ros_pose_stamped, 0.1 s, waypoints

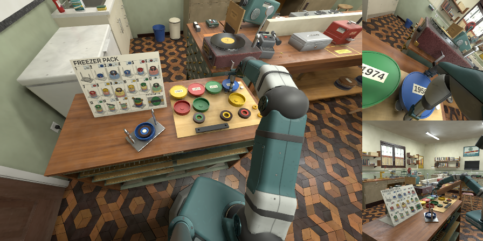R 738 259 865, 0 0 -100, 94 33 0, 96, tips 15 -13 123, 22 106 124, 4 105 125. Base. Head 30 56. Camera 2 208 1421, 49 28 -83, 49 -87 0
pose: {position: {x: 0.7376, y: 0.2586, z: 0.8653}, orientation: {x: -0.578, y: -0.816, z: -0.002, w: 0.001}}
gripper: {position: 0.0960}
thumb: {thumb_x: 0.0147, thumb_y: -0.0130, thumb_z: 0.1227}
index: {index_x: 0.0216, index_y: 0.1062, index_z: 0.1241}
middle: {middle_x: 0.0041, middle_y: 0.1055, middle_z: 0.1253}
base: {forward: 0.0000, left: 0.0000, turn_left: 0.000}
head: {pan: 0.518, tilt: 0.976}

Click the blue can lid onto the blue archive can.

pose: {position: {x: 0.7246, y: 0.2725, z: 0.9168}, orientation: {x: -0.578, y: -0.816, z: -0.002, w: 0.001}}
gripper: {position: 0.0888}
thumb: {thumb_x: 0.0151, thumb_y: 0.0055, thumb_z: 0.1270}
index: {index_x: 0.0212, index_y: 0.0953, index_z: 0.1269}
middle: {middle_x: 0.0041, middle_y: 0.1007, middle_z: 0.1260}
head: {pan: 0.507, tilt: 0.975}
